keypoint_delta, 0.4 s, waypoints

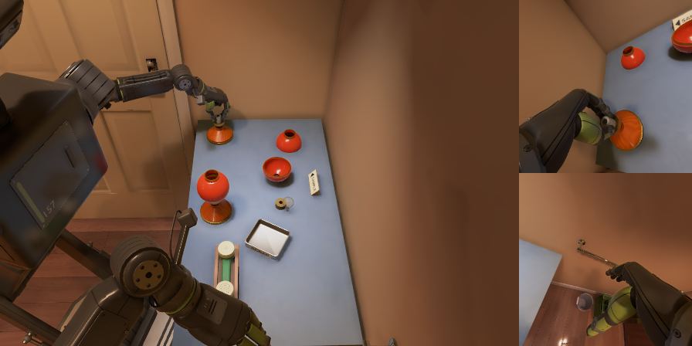R -45 665 240, 0 100 0, 96 0 -29, 96, tips 15 -12 123, 21 106 124, 4 106 125, -13 107 122, -28 104 102. L -141 959 1110, -1 100 1, -88 0 -47, 12, tips 16 -34 125, 24 -59 125, 6 -61 125, -10 -41 59, -21 -40 53. Base. Camera 1054, 1 75 66, 100 -1 0

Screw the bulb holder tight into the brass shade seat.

R501500500499500500499500500 L499500501508500504493500497t500501500i500499500m500500500r500500499l500500500 B500500500
